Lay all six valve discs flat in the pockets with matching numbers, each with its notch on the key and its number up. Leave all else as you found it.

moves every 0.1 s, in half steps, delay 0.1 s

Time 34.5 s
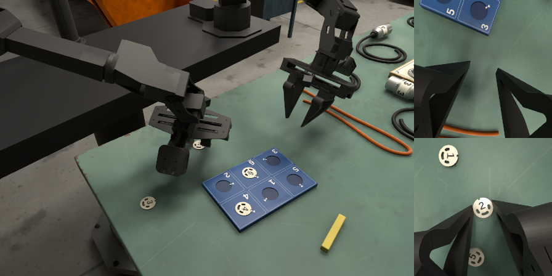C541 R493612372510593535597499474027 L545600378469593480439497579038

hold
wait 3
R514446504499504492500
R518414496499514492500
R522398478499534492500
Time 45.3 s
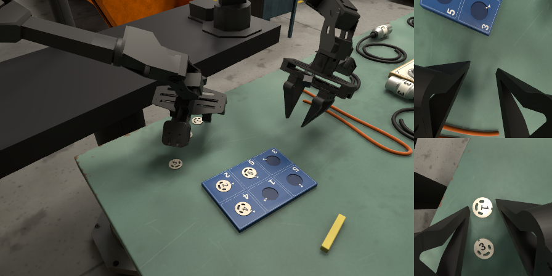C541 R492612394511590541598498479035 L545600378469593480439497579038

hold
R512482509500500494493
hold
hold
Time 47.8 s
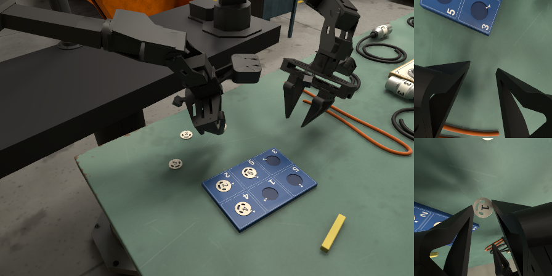C541 R506600372535592517482489598027 L545600378469593480439497579038

R544478432427396466500
R546478433424394471500
R548476432421394475500
R548472432418396478500
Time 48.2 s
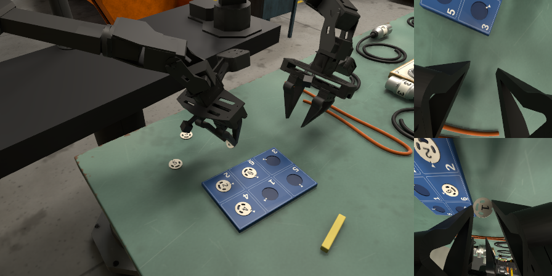C541 R511601363544590505431530565027 L545600378469593480439497579038

R548472432414396479500
R547470435412396484500
R547468435409398487500
R545468435406400493500
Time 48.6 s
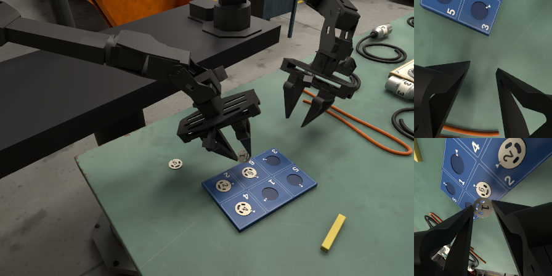C541 R517601353551586493414551496027 L545600378469593480439497579038

R545468434406400497500
R545472434404402500500
R542480439410410504500
R538490446419420505500
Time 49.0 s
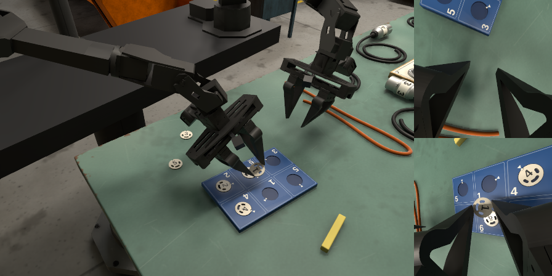C541 R522602345558580483438529427027 L545600378469593480439497579038

R531496462444444503500
R526494476468468499500
R520486485485486495500
hold
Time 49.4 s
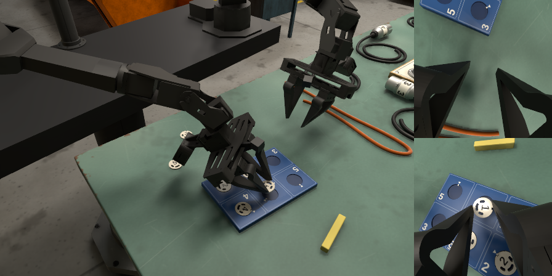C541 R525606339561576477469496405027 L545600378469593480439497579038

hold
hold
R517470488
R518474485
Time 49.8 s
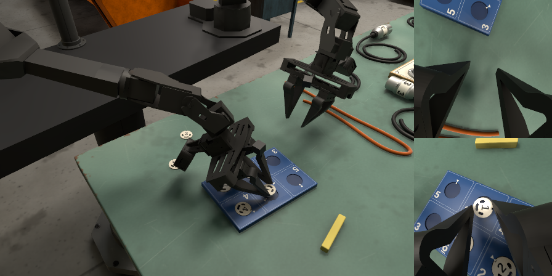C541 R526607339561576477471494404027 L545600378469593480439497579038

R517476483
hold
hold
hold
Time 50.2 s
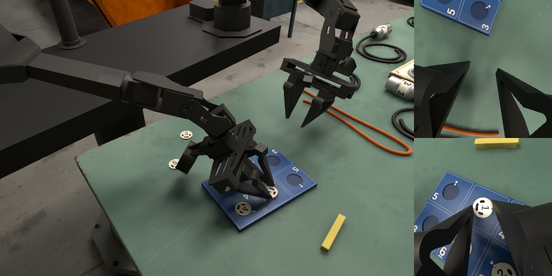C541 R526608338561576477471494404027 L545600378469593480439497579038

hold
R511468490500500494511
hold
hold
hold
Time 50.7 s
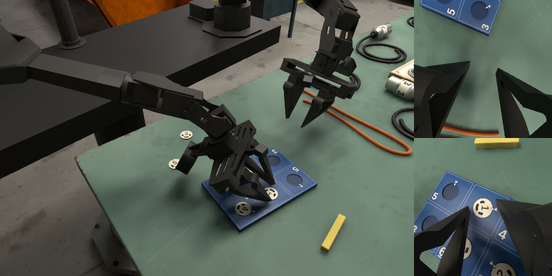C541 R526608338561576477471494404038 L545600378469593480439497579038

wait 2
R509440497505508490500
R503416503513518489500
R486402514524536490500
R464396525530552494500
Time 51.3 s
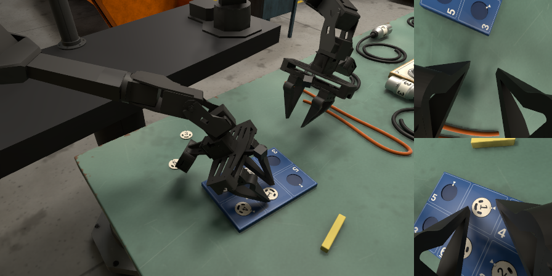C541 R526608338560577477466498406038 L545600378469593480439497579038

R433408545532566501500
R405430561530576513500
R383444571528586520500
R373450572522592522500
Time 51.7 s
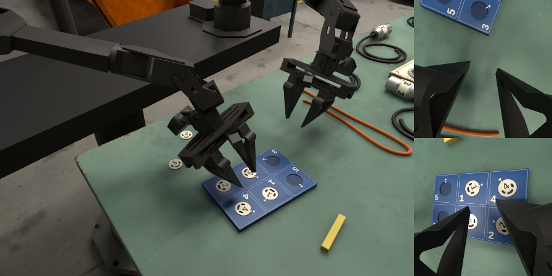C541 R514602342544585471432511427038 L545600378469593480439497579038

R367454568517598519500
R369462563512600517500
R384480556507594513500
R408498545502584506500
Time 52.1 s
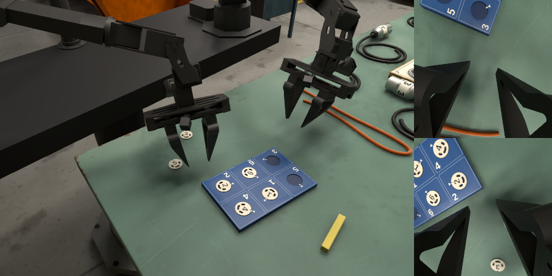C541 R492603353513592464403504475038 L545600378469593480439497579038

R446508534500558500500
R485508522500532494500
R503502514
hold
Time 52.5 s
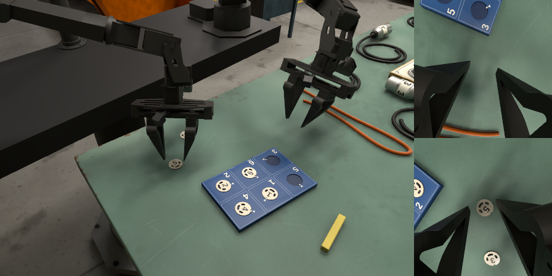C541 R483606357499592462400502507038 L545600378469593480439497579038

R509492507
hold
R509488507
R507498508
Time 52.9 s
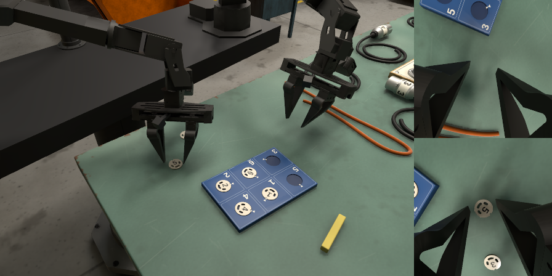C541 R482608357498592462400502508038 L545600378469593480439497579038

R507508508
R505508509
hold
hold
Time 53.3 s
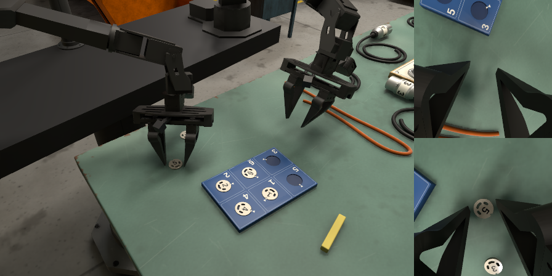C541 R483610358499593462400502508038 L545600378469593480439497579038

hold
hold
R505492507
R504492505499500496486
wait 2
R506492504501500496493
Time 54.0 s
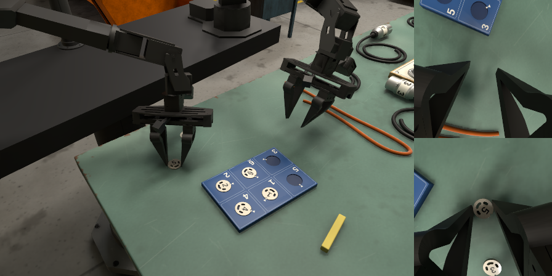C541 R482610358499592462400502508028 L545600378469593480439497579038

R506492504
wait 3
R506492504501500497511
hold
hold
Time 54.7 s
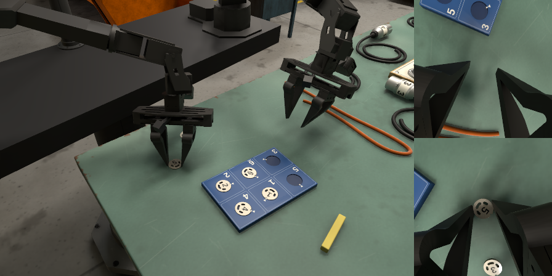C541 R483610358499592461400503508027 L545600378469593480439497579038

hold
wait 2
R507454508502504493500
R507420514502506489500
R493406528502508487500
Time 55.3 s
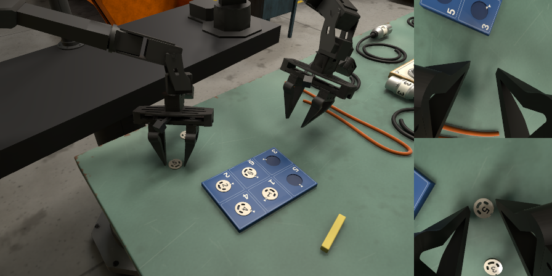C541 R482610358499592462400502508038 L545600378469593480439497579038

R480400545
R453422572500498489500
R434446591500492494500
R434460591501490496500
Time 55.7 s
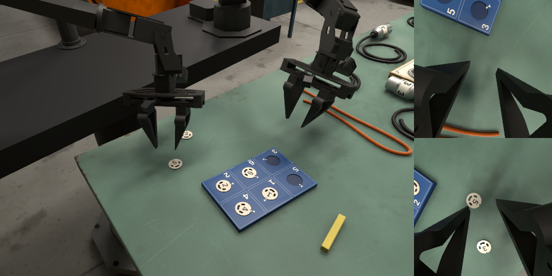C541 R477602363500592462401505512038 L545600378469593480439497579038

R445466579
R467468550
hold
hold
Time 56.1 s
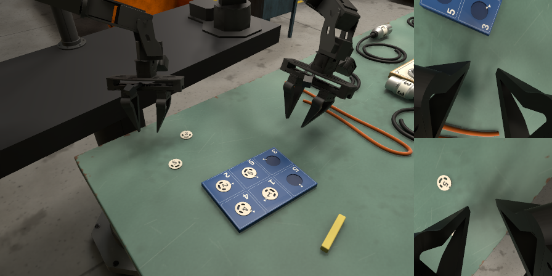C541 R468602375500592461400503507038 L545600378469593480439497579038

hold
R521478486502498495500
R537488466501498497500
R561498438501500497500
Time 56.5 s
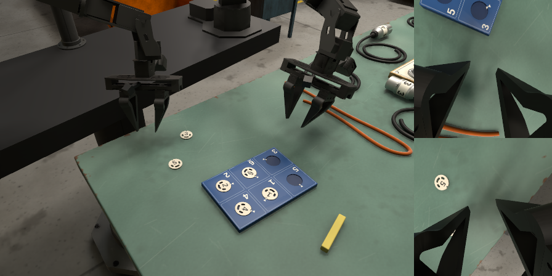C541 R467602375500592461400503506038 L545600377469593480439497579038

R578508413501506497500
R578512409501506497500
R570510421501504497500
R552506448501502497500
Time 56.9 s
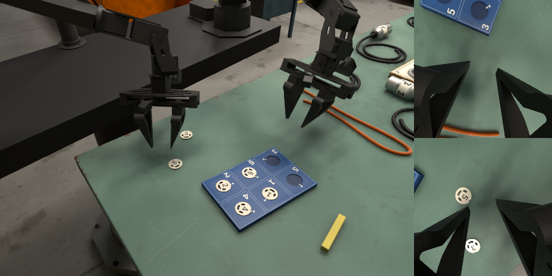C541 R477605363498592461400501508038 L545600378469593480439497579038

R538500474
R525494491
hold
hold
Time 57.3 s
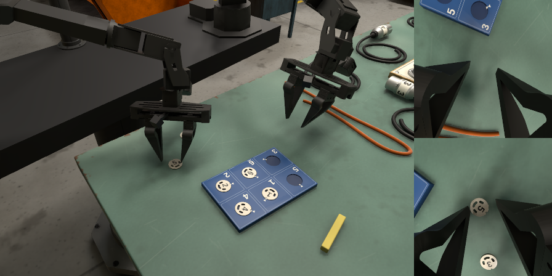C541 R481608358497592462400501508038 L545600377469593480439497579038

hold
R518488496
R523496492
R523496492
hold
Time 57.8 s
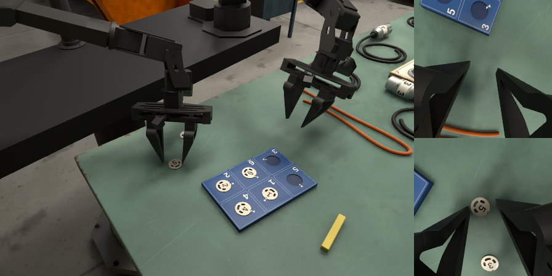C541 R482609359497592462400501508038 L545600377469593480439497579038

hold
hold
R513484493
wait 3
R514486491501500496486
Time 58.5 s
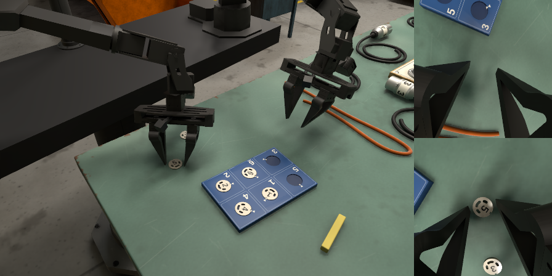C541 R483610358497592462400501508038 L545600377469593480439497579038

hold
hold
R510486492501500496493
hold
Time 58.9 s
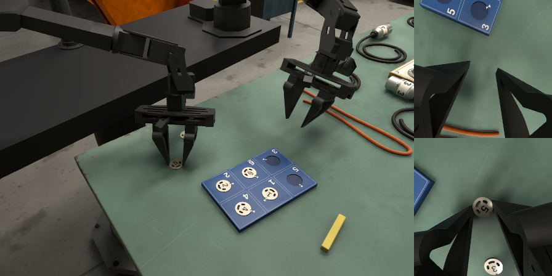C541 R483610358498592462400501508027 L545600377469593480439497579038

hold
R510486492501500496504
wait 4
R510486492501500496511
hold
hold
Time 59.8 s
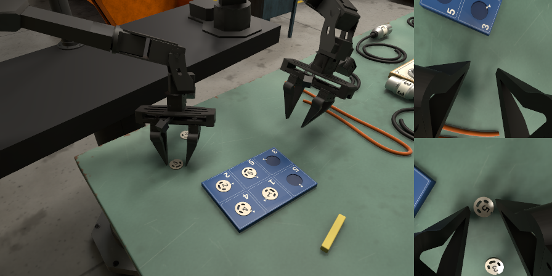C541 R483610358498592462400501507038 L545600377469593480439497579038

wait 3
R509450501501504491500
R508418512502506487500
R495404527502508487500
R476402547502506487500
R451426572501498491500
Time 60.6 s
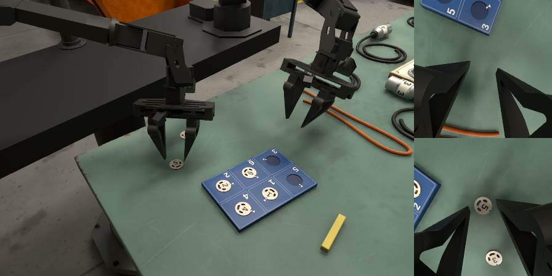C541 R482605359498592462401503511038 L545600377469593480439497579038

R435450593502492495500
R437464592
R447468578502492493500
R468468549502496493500
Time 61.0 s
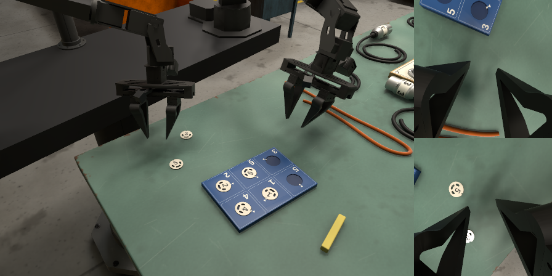C541 R472602371499592462400502509038 L545600377469593480439497579038

hold
R501466508
hold
R509468501
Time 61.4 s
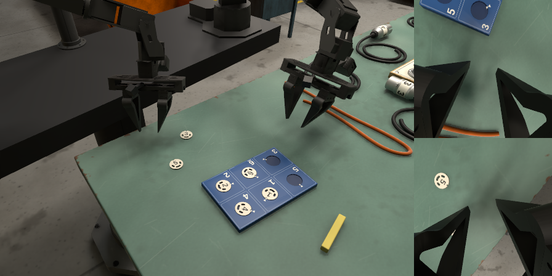C541 R468602375499592461400502507038 L545600377469593480439497579038

R522478484502500493500
R538490463501498496500
R561498432501500496500
R576506410499504496500
R577508405499506496500
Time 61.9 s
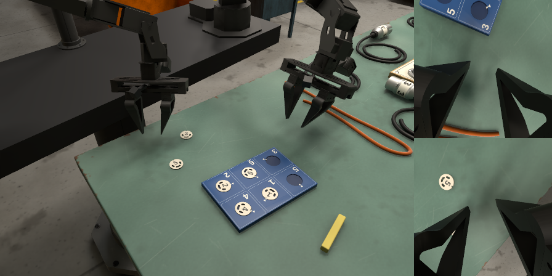C541 R471603372499592462400501505038 L545600377469593480439497579038

R569506419
R551502446
R535498473501500496500
R524490490
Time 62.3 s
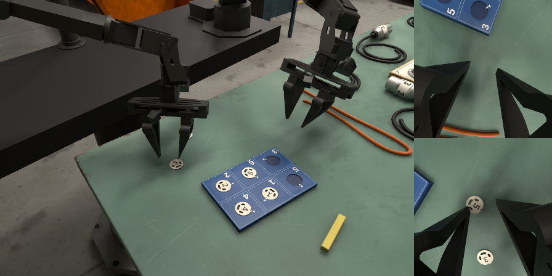C541 R481607359497592461400501508038 L545600377469593480439497579038

hold
hold
hold
R518490496
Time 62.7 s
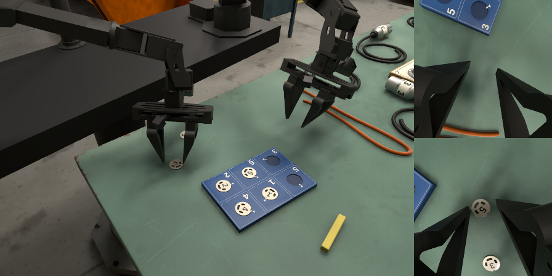C541 R482608358497592461400501508038 L545600377469593480439497579038

R520496495
R519498493
hold
hold
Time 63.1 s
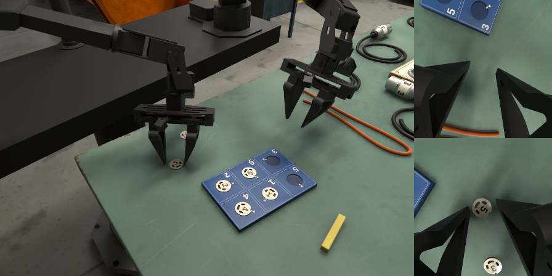C541 R483610358497592461400500508038 L545600377469593480439497579038

R515482495
hold
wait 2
R513484495501500496486
R512484498
